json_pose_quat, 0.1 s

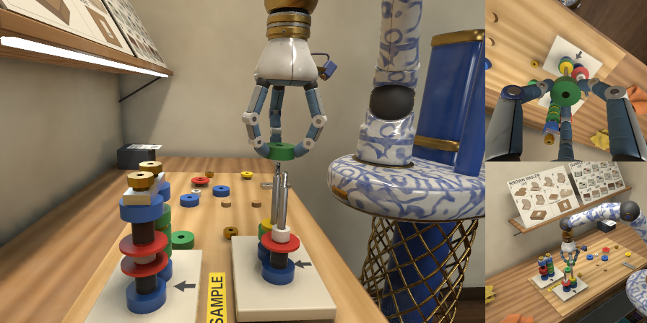R 509 221 219, 0 0 -100, 28 96 0, 42, tips 0 -30 146, 24 14 146, -25 14 145. Base. Camera 713 600 300, -35 -91 -25, -94 35 4
{"arm": {"position": [0.509, 0.221, 0.219], "rotation": [0.002, 0.143, 0.990, -0.002], "gripper": 0.042, "thumb": [0.000, -0.030, 0.146], "index": [0.024, 0.014, 0.146], "middle": [-0.025, 0.014, 0.145]}, "base": [0.000, 0.000, 0.000]}

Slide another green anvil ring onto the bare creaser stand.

{"arm": {"position": [0.509, 0.222, 0.201], "gripper": 0.027, "thumb": [0.000, -0.015, 0.140], "index": [0.006, 0.004, 0.138], "middle": [-0.007, 0.004, 0.137]}}
